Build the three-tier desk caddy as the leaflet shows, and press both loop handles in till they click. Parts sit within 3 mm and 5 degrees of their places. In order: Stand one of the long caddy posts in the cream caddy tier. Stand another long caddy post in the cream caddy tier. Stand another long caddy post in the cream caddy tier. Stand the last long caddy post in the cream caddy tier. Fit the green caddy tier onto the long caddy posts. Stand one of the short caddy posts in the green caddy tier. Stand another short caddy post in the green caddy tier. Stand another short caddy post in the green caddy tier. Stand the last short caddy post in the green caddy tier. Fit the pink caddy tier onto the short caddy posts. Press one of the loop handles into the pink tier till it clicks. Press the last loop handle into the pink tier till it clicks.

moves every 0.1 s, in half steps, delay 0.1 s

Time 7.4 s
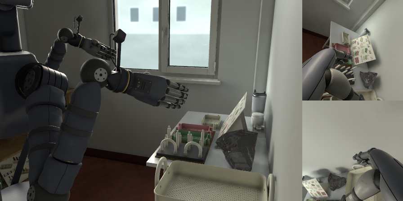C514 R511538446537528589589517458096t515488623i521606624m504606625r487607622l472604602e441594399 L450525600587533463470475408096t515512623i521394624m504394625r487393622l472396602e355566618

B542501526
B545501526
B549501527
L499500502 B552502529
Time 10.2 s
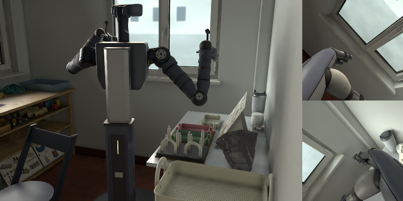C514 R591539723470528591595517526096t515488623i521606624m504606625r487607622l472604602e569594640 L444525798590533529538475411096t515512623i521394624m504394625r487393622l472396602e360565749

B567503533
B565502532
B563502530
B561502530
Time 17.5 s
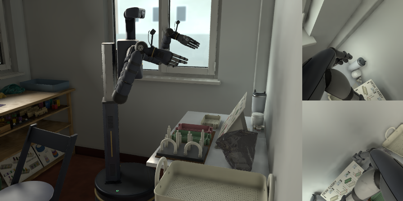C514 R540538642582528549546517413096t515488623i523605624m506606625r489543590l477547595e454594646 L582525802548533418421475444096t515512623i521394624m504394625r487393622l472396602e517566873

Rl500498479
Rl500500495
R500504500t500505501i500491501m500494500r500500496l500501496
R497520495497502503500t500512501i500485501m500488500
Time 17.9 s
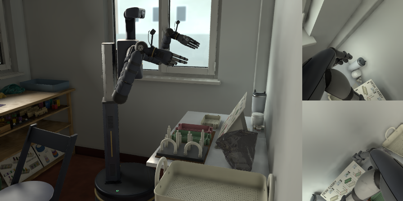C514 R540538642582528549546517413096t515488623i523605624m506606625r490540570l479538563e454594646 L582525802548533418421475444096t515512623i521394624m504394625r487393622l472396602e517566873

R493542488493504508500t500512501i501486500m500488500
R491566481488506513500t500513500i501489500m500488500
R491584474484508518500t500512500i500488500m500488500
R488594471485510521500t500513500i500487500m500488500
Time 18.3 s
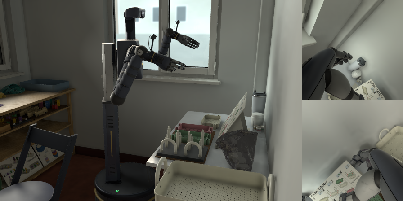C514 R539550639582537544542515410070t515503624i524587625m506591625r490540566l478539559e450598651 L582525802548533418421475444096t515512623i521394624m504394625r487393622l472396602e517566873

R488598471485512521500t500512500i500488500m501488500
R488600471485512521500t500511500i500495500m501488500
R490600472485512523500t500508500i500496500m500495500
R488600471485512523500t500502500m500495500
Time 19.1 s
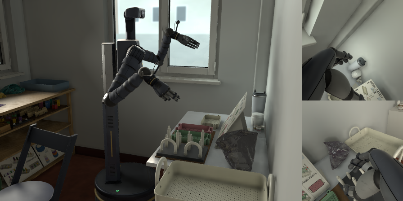C514 R533594625570569520523505403035t515522624i524571625m506571625r490540566l478539559e437606672 L582525802548533418421475444096t515512623i521394624m504394625r487393622l472396602e517565873

R491600474489514522500t500499500i500501500m500501500
R491598474491512522500t500501500i500501500r500500501
R492588477492510519500t500499500m500501500
R494566484494508513500
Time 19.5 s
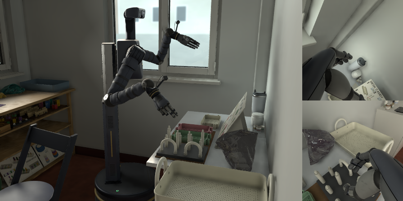C514 R531615619559580509513502401035t515522624i524572625m506572625r490541566l478539559e436608679 L582525802548533418421475444096t515512623i521394624m504394625r487393622l472396602e517566873

R496544493495506509500
R499522498
hold
hold
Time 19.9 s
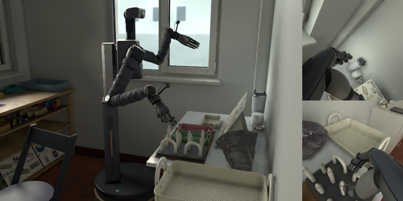C514 R530624617555583505510500401036t515521624i524572625m507572625r490541566l478539559e438610682 L582525802548533418421475444096t515512623i521394624m504394625r487393622l472396602e517566873

hold
hold
R498498499
R499498498
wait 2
R504520501t500501500i500499500m500499500e499500504
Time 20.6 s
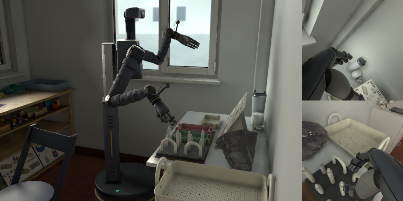C514 R530624617555583505510500400036t515521624i524572625m507572625r490541566l478539559e438610682 L582525802548533418421475444096t515512623i521394624m504394625r487393622l472396602e517566873

R510544503502500501500t500502500e491496502
R517568505t501507499i500497500m500497499r500500498l501500498e483486488
R524578505t500501500i500500501m500499500r499500500l501500500e482482476
R522572504t500504500i500498500m500498500r500500499l500500499e492488477
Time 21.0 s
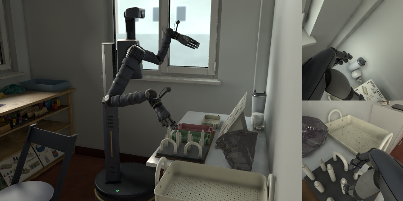C514 R532632617555584506510500401032t515524624i524571625m506571625r490541566l479539559e436609681 L582525802548533418421475444096t515512623i521394624m504394625r487393622l472396602e517565873

R518554503t500499501r500500501l500500501e505500491
R511528503t500503500i500497499r500499500
Rt500499500i500499500r500500501
hold
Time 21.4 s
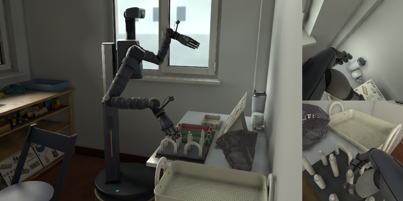C514 R536644618555584506510500401028t515526624i524569625m506569625r490540566l479539559e436608679 L582525802548533418421475444096t515512623i521394624m504394625r487393622l472396602e517565873

hold
Rt500504500i499498500m499498500
Rt500505500i498496499m499496499
Rt500505500i499496499
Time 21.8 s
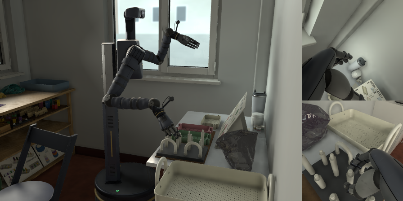C514 R536644618555584506510500400025t515527624i523567625m506568625r490540566l479539559e436608679 L582525802548533418421475444096t515512623i521394624m504394625r487393622l472396602e517566873

Rt500506500i499496499m499496499
Rt500506500i500496499m499496499
Rt501506499i499496499m499496498
Rt501508498i500496498m499496498
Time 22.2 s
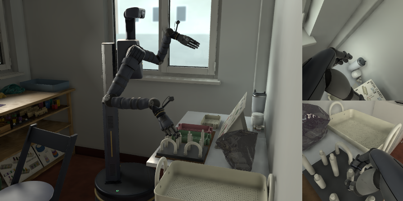C514 R536644618555584506510500400014t515533624i522563624m505562623r490540566l479539559e436608679 L582525802548533418421475444096t515512623i521394624m504394625r487393622l472396602e517566873

Rt500508498m500496498
Ri500496499m500496498
Rt499508498
hold
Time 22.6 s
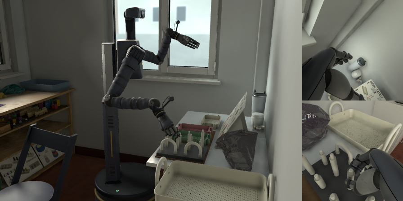C514 R536644618555584506510500400012t516535624i522563624m504561622r490540566l479539559e436608679 L582525802548533418421475444096t515512623i521394624m504394625r487393622l472396602e517566873

hold
R501480498
R500456500
R501426502500498500500
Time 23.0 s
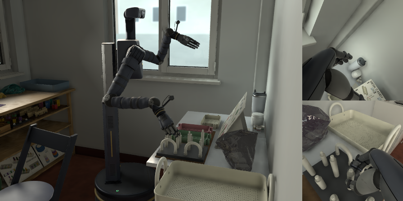C514 R536641618555584506510500400012t515535624i522562624m504561622r490540566l479539559e436608678 L582525802548533418421475444096t515512623i521394624m504394625r487393622l472396602e517566873

R507406511
R519400529500494500500e506484460
R532412547500490500500e517490459
R546442568500486500500e528502471
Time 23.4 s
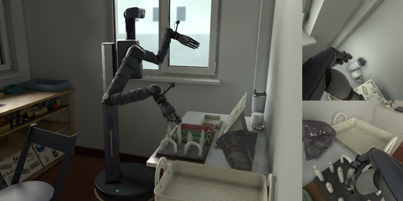C514 R539622622554584507513500401012t515535624i522562624m504561622r490540566l479539559e436605672 L582525802548533418421475444096t515512623i521394624m504394625r487393622l472396602e517565873

R556472584500484500500e538512486
R560494591500482500500e543518496
R562504592502482501500e546520499
R562506592502482501500e550522500
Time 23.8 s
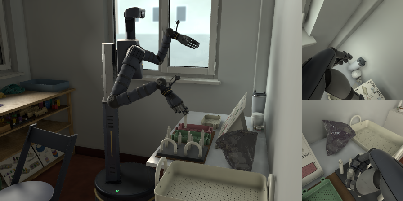C514 R551617640553584514524500403012t515535624i522562624m504561622r490540566l479539559e443607668 L582525802548533418421475444096t515512623i521394624m504394625r487393622l472396602e517565873

R562506594500480500500e553522503
R562508594500480500500e556522508
R562508592501482498500e560520510
R562508592501482498500
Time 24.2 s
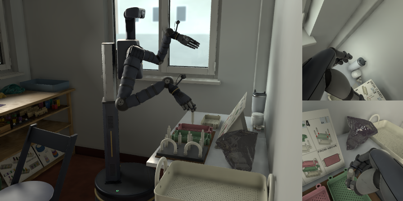C514 R564618661551584521538500407012t515535624i522562624m504561622r490540566l479539559e455612669 L582525802548533418421475444096t515512623i521394624m504394625r487393622l472396602e517565873

R562508594502482501500
R562506594502482501500
R562506594500480500500
R560508593500480500500
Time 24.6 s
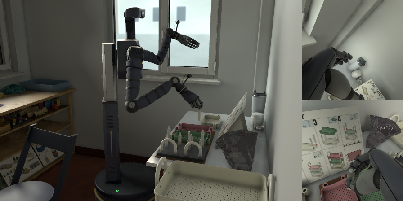C514 R578620681547584528550501413012t515535624i522562624m504561622r490540566l479539559e470616674 L582525802548533418421475444096t515512623i521394624m504394625r487393622l472396602e517565873

R560508591500482500500e567508528
R562508592501482498500e566504530
R562506592501482498500e566502537
R562506594502482501500e565500542
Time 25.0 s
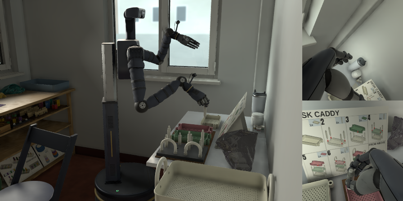C514 R591622701543584534561500421012t515535624i522562624m504561622r490540566l479539559e485618680 L582525802548533418421475444096t515512623i521394624m504394625r487393622l472396602e517566873

R562506594502482501500e564496544
R562506594500482500500e562492544
R560508593500482500500e567484528
R562508592501482498500e570478519
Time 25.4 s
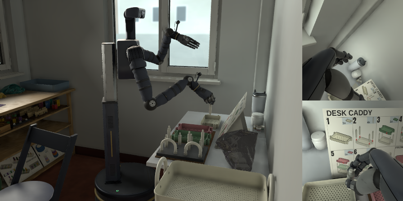C514 R605623722538584539571501430012t515535624i522562624m504561622r490540566l479539559e499617690 L582525802548533418421475444096t515512623i521394624m504394625r487393622l472396602e517565873

R562508592501482498500e573472514
R562506594502482501500e575464516
R560506591502482501500e578456513
R558510591501482498500e581448510
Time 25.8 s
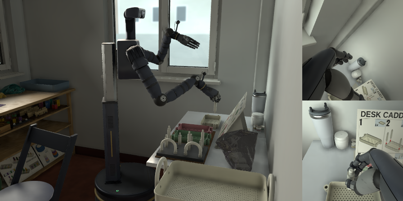C514 R618625742532584544580501440012t515535624i522562624m504561622r490540566l479539559e515611694 L582525802548533418421475444096t515512623i521394624m504394625r487393622l472396602e517565873

R557516582500484500500e576446510
R543522559502488501500e551460519
R526524537502492501500e523482521
R509516517
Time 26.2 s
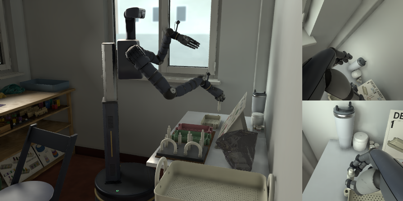C514 R628629758527584547586501449012t515535624i522562624m504561622r490540566l479539559e530601697 L582525802548533418421475444096t515512623i521394624m504394625r487393622l472396602e517565873

hold
hold
hold
hold
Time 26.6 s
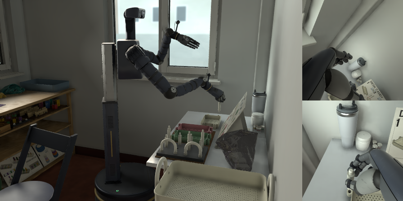C514 R629630759527584548586501450012t515535624i522562624m504561622r490540566l479539559e531600699 L582525802548533418421475444096t515512623i521394624m504394625r487393622l472396602e517566873

hold
R501500498
hold
hold
R500500500
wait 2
R499512502
R499526504498500501500
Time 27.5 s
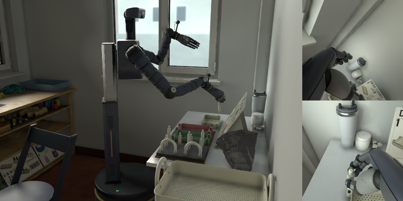C514 R629630759527584548586501450012t515535624i522562624m504561622r490540566l479539559e531600699 L582525802548533418421475444096t515512623i521394624m504394625r487393622l472396602e517566873

R497536503
R499536504498500501500
R499534502
R499524502
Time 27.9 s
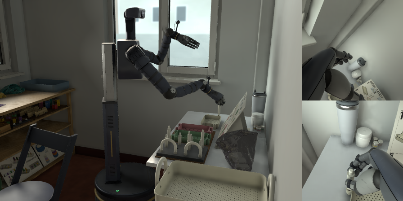C514 R629637760526585546586501450012t515535624i522562624m504561622r490540566l479539559e530601701 L582525802548533418421475444096t515512623i521394624m504394625r487393622l472396602e517566873

R498514499
hold
hold
hold
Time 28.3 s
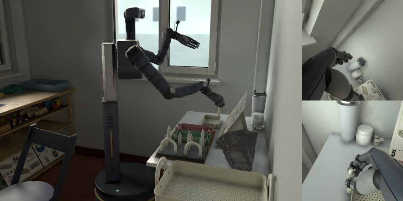C514 R629640760526585546586501450012t515535624i522562624m504561622r490540566l479539559e530602702 L582525802548533418421475444096t515512623i521394624m504394625r487393622l472396602e517566873

R501502498t500506498i500497499m500497498
R501500498t500502500i500499500m500499500
Rt500499500i500501500m500501500
R500494500t500498500i500502500m500502500
R497478495t500497500i500503500m500504500
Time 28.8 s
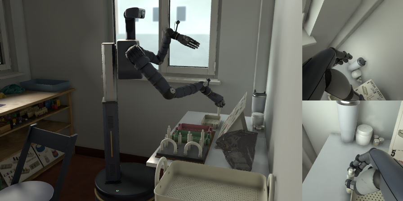C514 R629640760526585546586501450013t515534625i523563624m504561622r490540566l479539559e530602702 L582525802548533418421475444096t515512623i521394624m504394625r487393622l472396602e517566873

R495458488t500496500i500504500m500505501
R483442472500504500500t500492500i500505501m501505502e498498464
R472434454500508500500t500493500i501503501m502503502
R458450431500514500500m502502502
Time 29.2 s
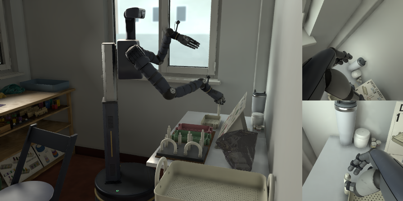C514 R627632757527585546586501449023t515529625i523567624m504566623r490540566l479539559e530602698 L582525802548533418421475444096t515512623i521394624m504394625r487393622l472396602e517566873

R447474413500518500500m501502501
R441490403500522500500
R440496401502524501500i500501500e443518433
R440500402500524500500e441512432
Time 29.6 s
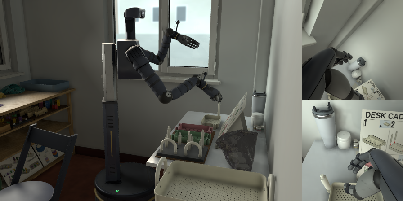C514 R617625740533585542578500438030t515525624i524569625m506569625r490540566l479539559e521606685 L582525802547533418421475444096t515512623i521394624m504394625r487393622l472396602e517566873

R441502403500524500500e440508436
R441502403500524500500e439506440
R440500401500524500500e436502441
R440500402500524500500e436496441
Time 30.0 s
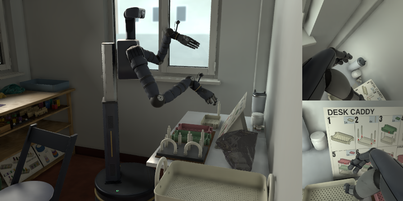C514 R605625719540584536566500425030t515524624i524570625m506569625r490540566l479539559e508608671 L582525802547533418421475444096t515512623i521394624m504394625r487393622l472396602e517566873

R441500403500526500500e436490443
R442500401500526500500
R441498403500524500500
R441498403500524500500
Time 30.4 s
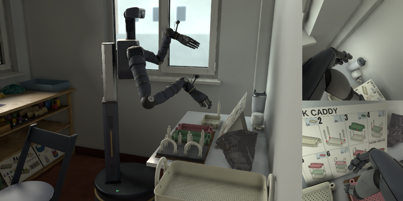C514 R592624697546584528552500414030t515524624i524570625m506569625r490540566l479539559e494606658 L582525802547533418421475444096t515512623i521394624m504394625r487393622l472396602e517565873

R441500403500524500500e431472450
R441500403500524500500e431468452
R441498403500524500500e430466460
R443498406500524500500e430466469
